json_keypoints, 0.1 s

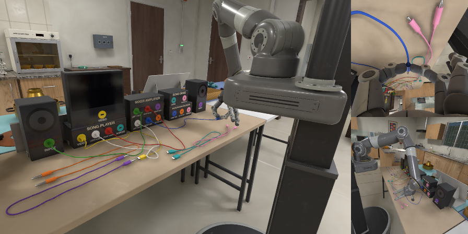R 316 -360 68, 11 49 -86, -93 36 9, 6, tips 0 -19 158, 30 104 171, 0 11 161, -30 113 167. Base. Camera -7 718 437, 47 -82 -32, -86 -51 4
{"arm": {"points": [302.6, -419.0, 171.8, 327.9, -364.7, 67.1, 303.8, -355.3, 69.3], "thumb": [0.0, -18.6, 158.2], "index": [30.3, 103.8, 171.4], "middle": [0.0, 10.6, 160.8], "ring": [-30.3, 112.6, 167.1]}, "base": [0.0, 0.0, 0.000]}

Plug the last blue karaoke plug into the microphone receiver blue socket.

{"arm": {"points": [306.3, -412.4, 193.0, 333.6, -359.2, 88.5, 315.7, -350.4, 90.2], "thumb": [0.0, -9.1, 152.7], "index": [30.3, 100.2, 173.1], "middle": [0.0, -3.8, 152.3], "ring": [-30.3, 110.9, 167.9]}}
